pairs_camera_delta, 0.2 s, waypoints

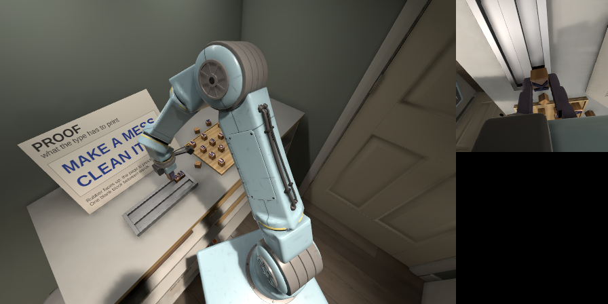R -210 89 675, 0 66 75, -75 -49 44, 25. Head -18 49. Camera 645, 0 -66 -75

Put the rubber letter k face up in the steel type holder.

position x=-4 y=+3 z=-3 rotation rx=-0.1 ry=-0.1 rz=+0.1 grip=-25
